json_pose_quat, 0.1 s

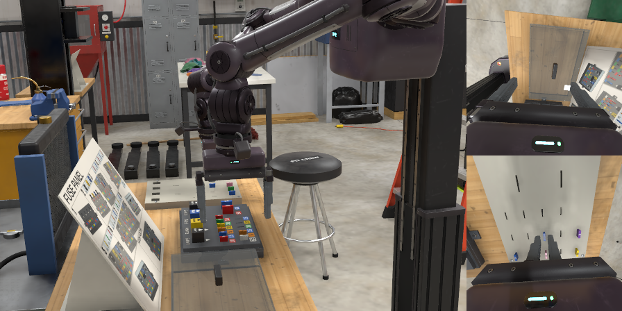R 406 -336 35, 0 0 -100, -12 -99 0, 14. L 476 314 163, 0 0 -100, 99 -12 0, 110. Base. Camera 697 1354 565, -20 -94 -26, -98 22 -3
{"right": {"position": [0.406, -0.336, 0.035], "rotation": [0.001, 0.998, -0.058, 0.000], "gripper": 0.014}, "left": {"position": [0.476, 0.314, 0.163], "rotation": [0.002, -0.747, -0.665, 0.000], "gripper": 0.110}, "base": [0.000, 0.000, 0.000]}

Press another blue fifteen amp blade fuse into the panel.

{"right": {"position": [0.406, -0.337, 0.034], "rotation": [0.002, 0.998, -0.059, 0.000]}, "left": {"position": [0.475, 0.314, 0.163]}}
